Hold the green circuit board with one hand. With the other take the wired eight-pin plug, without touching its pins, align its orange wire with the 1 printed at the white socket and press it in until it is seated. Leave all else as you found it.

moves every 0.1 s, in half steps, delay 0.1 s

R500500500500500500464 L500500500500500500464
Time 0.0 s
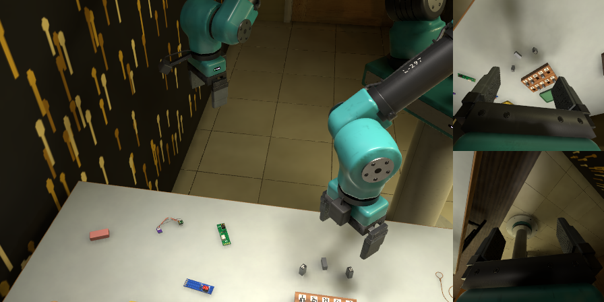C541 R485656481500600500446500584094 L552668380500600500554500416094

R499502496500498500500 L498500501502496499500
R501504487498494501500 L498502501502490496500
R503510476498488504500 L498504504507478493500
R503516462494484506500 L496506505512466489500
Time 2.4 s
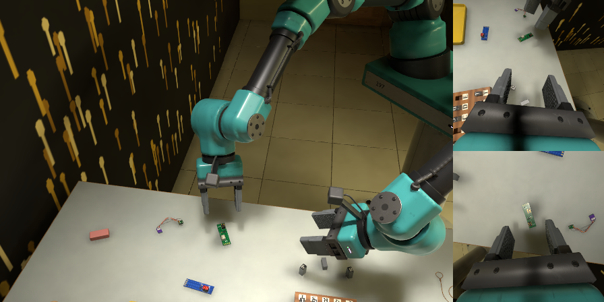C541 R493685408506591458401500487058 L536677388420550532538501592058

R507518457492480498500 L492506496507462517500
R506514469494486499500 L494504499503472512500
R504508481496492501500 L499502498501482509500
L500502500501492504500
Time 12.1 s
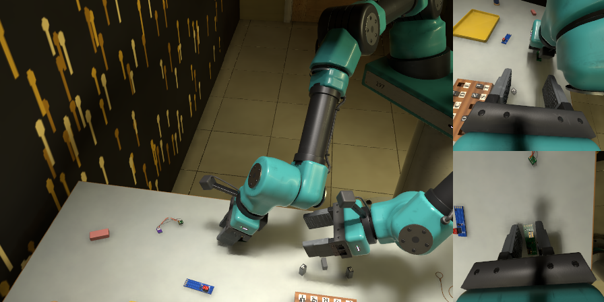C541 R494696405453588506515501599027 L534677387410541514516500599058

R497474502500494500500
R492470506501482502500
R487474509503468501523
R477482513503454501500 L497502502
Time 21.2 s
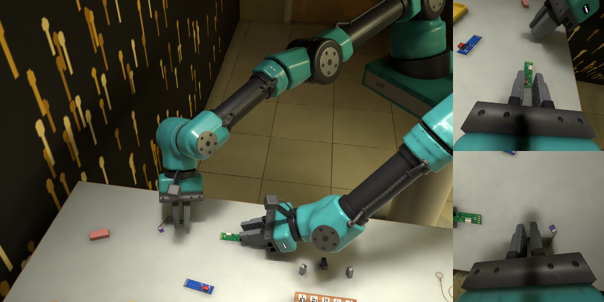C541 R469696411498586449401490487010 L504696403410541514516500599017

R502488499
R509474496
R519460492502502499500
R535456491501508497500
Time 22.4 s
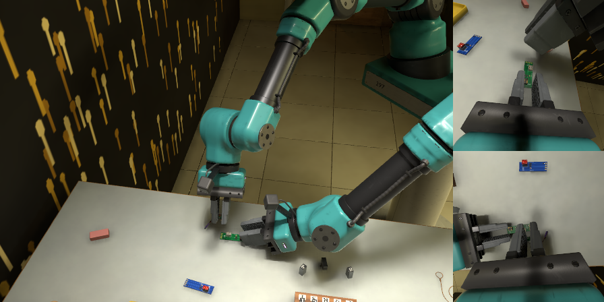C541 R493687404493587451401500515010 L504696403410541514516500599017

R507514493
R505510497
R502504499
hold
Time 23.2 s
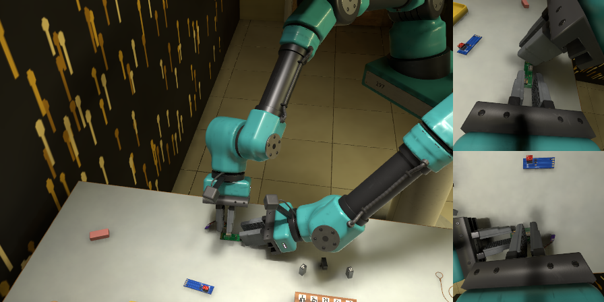C541 R494690403492587451401500515010 L504696403410541514516500599017

hold
hold
hold
hold
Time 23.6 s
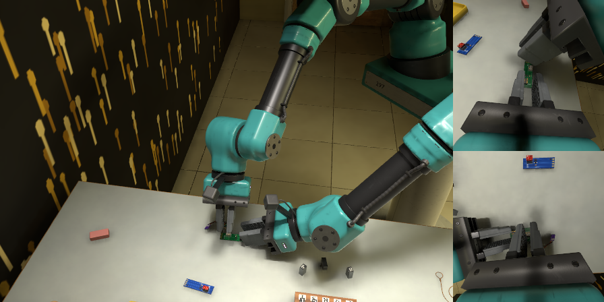C541 R494690403492587451401500515010 L504696403410541514516500599017

hold
hold
hold
hold
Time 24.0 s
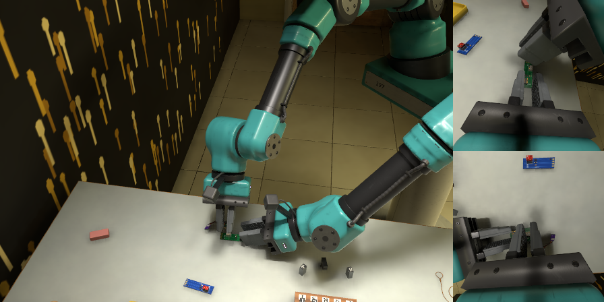C541 R494690403492587451401500515010 L504696403410541514516500599017

R502504499
R505506497
R507508496
R507510496498502501500
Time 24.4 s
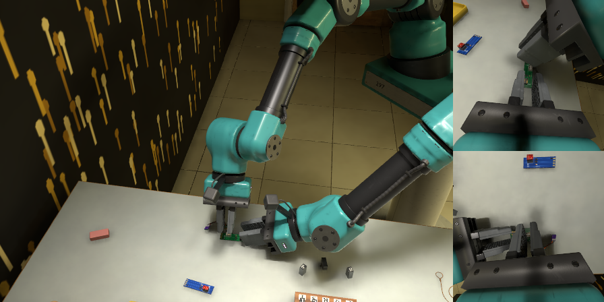C541 R495691402492587451401500515010 L504696403410541514516500599017

R503510498
hold
R500502500
hold
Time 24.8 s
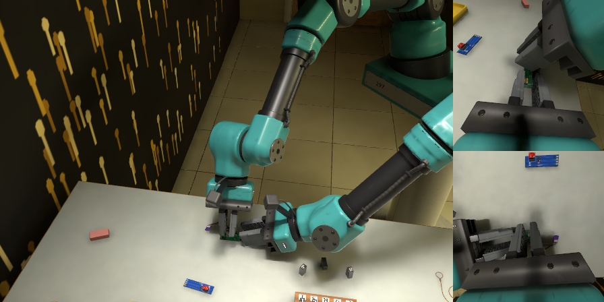C541 R495692402492586450401500516010 L504696403410541514516500599017

R500500500
hold
hold
hold
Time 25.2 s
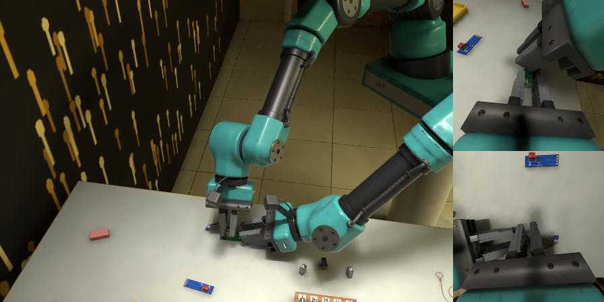C541 R495693402492586450401500516010 L504696403410541514516500599017

hold
hold
hold
hold
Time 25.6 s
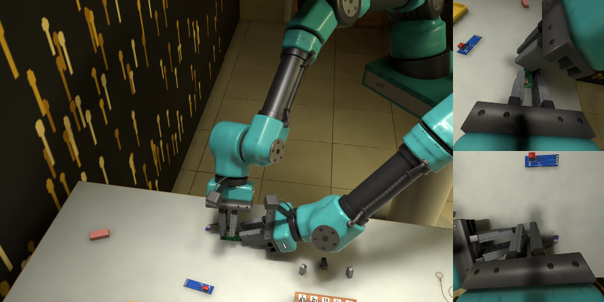C541 R495693402492586450401500516010 L504696403410541514516500599017

R500500500506500498500
R499502498512500499500
R499504498516500499500
R499504498519500497500
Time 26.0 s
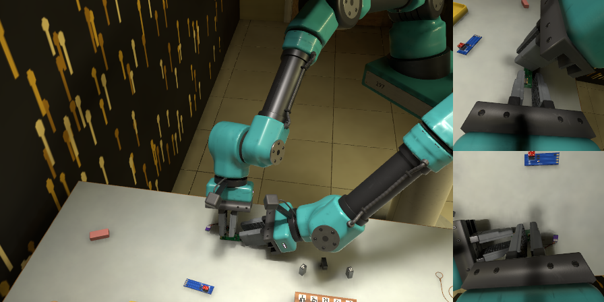C541 R495693402492589455401500516010 L504696403410541514516500599017

R500502500519500497500
R502502499513498498500
R502502499507500500500
hold
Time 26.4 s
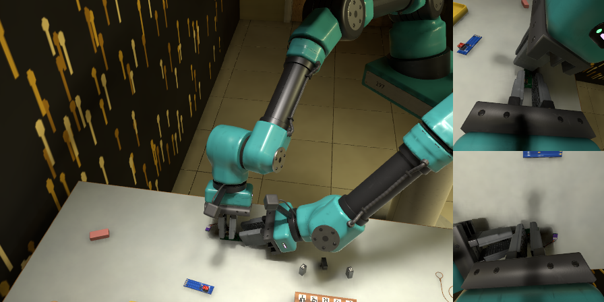C541 R495693402494594466401500516010 L504696403410541514516500599017

hold
hold
hold
hold
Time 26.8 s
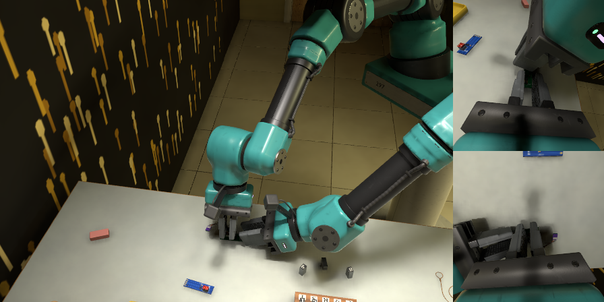C541 R495693402494594467401499516010 L504696403410541514516500599017

hold
R499504498
R499510498
R500514500
R501514502
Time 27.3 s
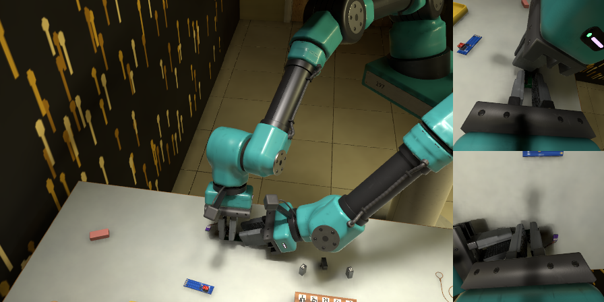C541 R495694401494594466401499516010 L504696403410541514516500599017

R501516502
hold
R501516502
hold
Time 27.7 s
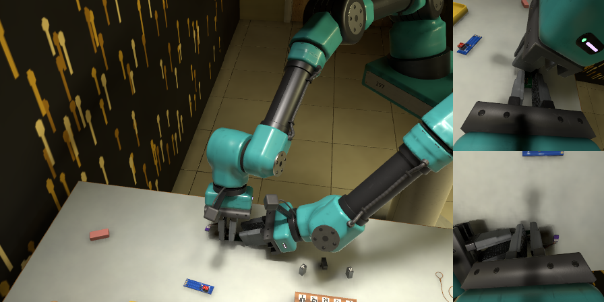C541 R495694401494594466401499516010 L504696403410541514516500599017

R501516502501498497500
hold
R501516502500500500500
R501516502
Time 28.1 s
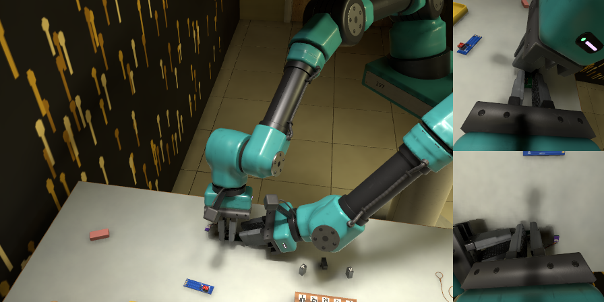C541 R495695401495594466401500515010 L504696403410541514516500599017

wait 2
R501516502
R501518502
R501520502
R501522502
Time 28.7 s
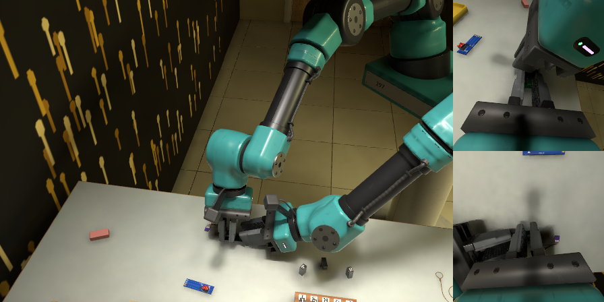C541 R495696401494594466401499515010 L504696403410541514516500599017

R501520502
R501522502
hold
R501524502
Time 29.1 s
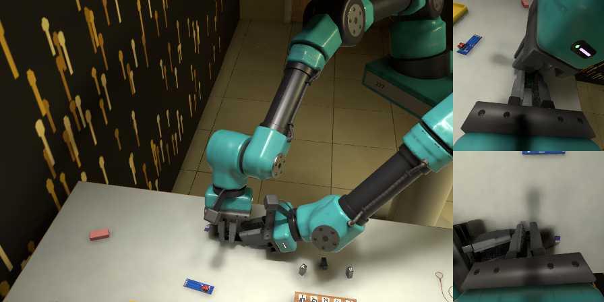C541 R495696401494594466401499516010 L504696403410541514516500599017

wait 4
R501516502
R501510502500500500510
R501508502500500500507
hold
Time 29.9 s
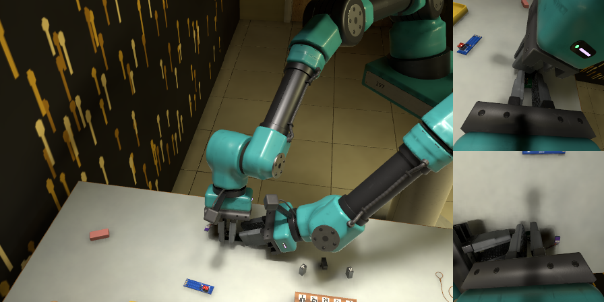C541 R495697402494594466401500516019 L504696403410541514516500599017

R500500500500500500500
R500500500 L500500500
hold
R500498500
R500494500
R499488498 L500500500500500500517
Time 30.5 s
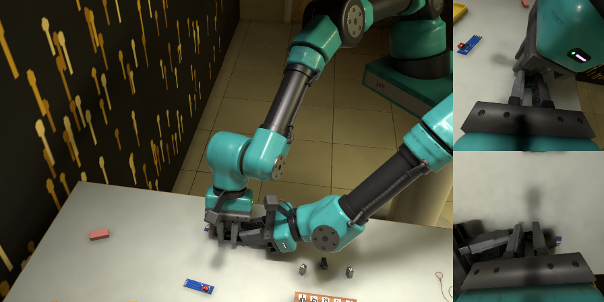C541 R495697402494594466401500516017 L504696403410541514516500599017

R499478498
R498470497500500500505 L500498500
R493462497 L504494499
R490456499500500500527 L513486498
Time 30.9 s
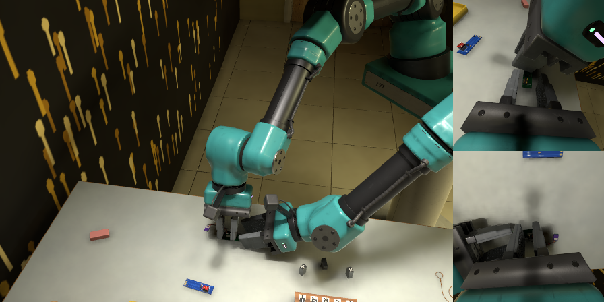C541 R495691401494594466401500516022 L504696403410541514516500599034

R483446511 L533468495
R478442522 L548452492
R479452523 L546454493
R485466517 L534466494
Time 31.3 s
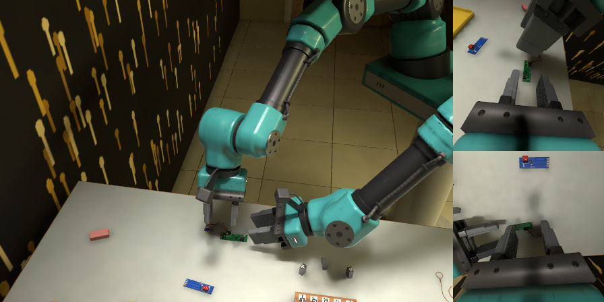C541 R491680404494594466401499516045 L512688402410541514516500599034

R491484508 L519482497
R497494502
hold
hold
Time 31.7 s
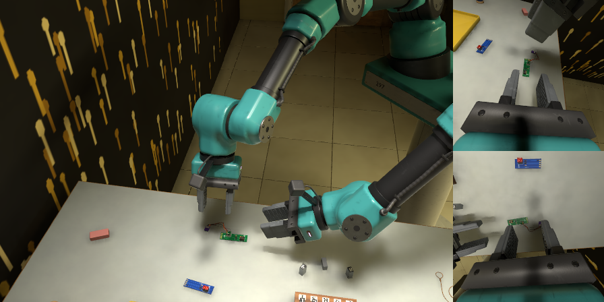C541 R490677406494594466401500516045 L515685401410541514516500599034

hold
hold
hold
hold
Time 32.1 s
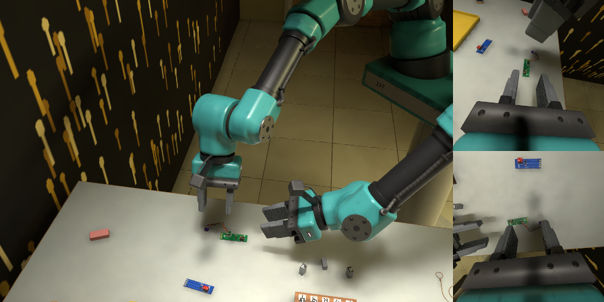C541 R490677406494594466401500516045 L515685401410541514516500599034

hold
hold
hold
hold
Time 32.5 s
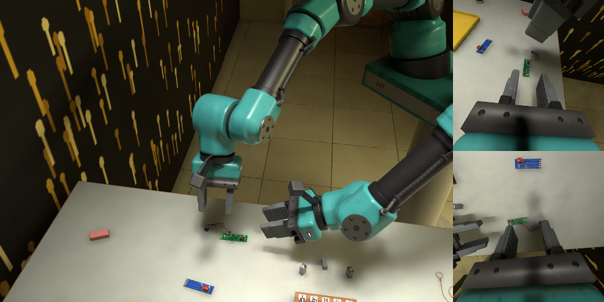C541 R489677406494594466401499516045 L515685401410541514516500599034

done
